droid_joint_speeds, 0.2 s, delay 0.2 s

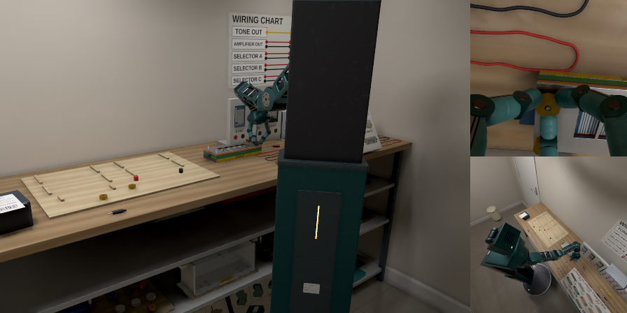R joints -35 43 55 -40 -105 -83, 530 235 56, 0 0 -100, -36 93 0, 17, tips 0 -16 151, 14 8 150, -15 9 151. Torso joints 743. Base. Camera -1162 88 503, 95 14 -29, 15 -99 2

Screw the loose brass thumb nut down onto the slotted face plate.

[-0.08, -0.49, 0.98, -0.36, 0.48, -1.50, 0.85, 0.000, -0.010, 0.002, 0.005, 0.004, -0.001, -0.008, 0.007, 0.001, 0.001, 0.000, 0.000, 0.00]
